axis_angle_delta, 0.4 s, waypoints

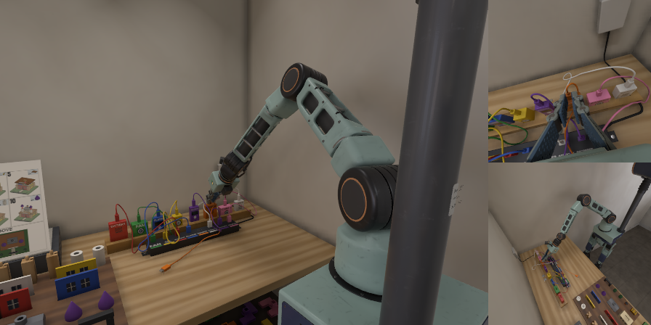R 768 -94 121, 72 -5 -69, -7 -100 0, 12. Camera -192 448 518, 78 -58 -22, -59 -80 0

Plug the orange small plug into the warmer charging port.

rotation: 0.12 0.99 0.00 1.3; gripper: 2.8
